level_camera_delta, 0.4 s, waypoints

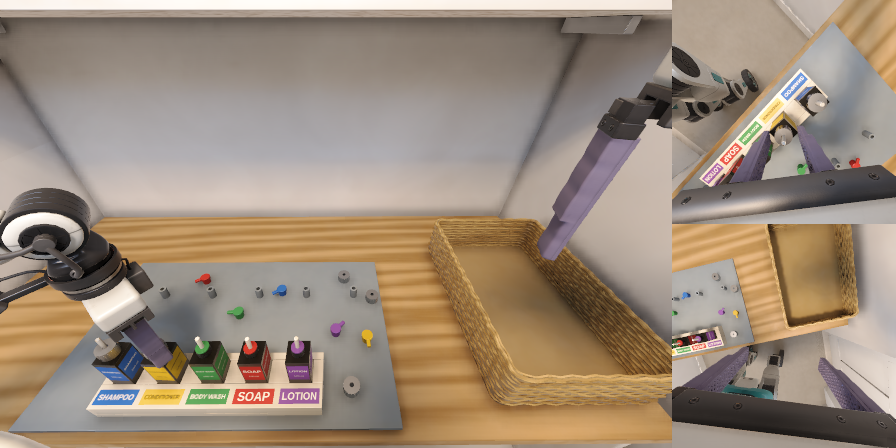R 277 170 169, 0 100 0, 94 0 -34, 128. L -304 426 223, 0 100 0, -79 0 61, 50. Base. Head 20 37. Camera 563, 0 60 80, 100 0 0

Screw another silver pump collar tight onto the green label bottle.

L505450505500495500500 B500500500
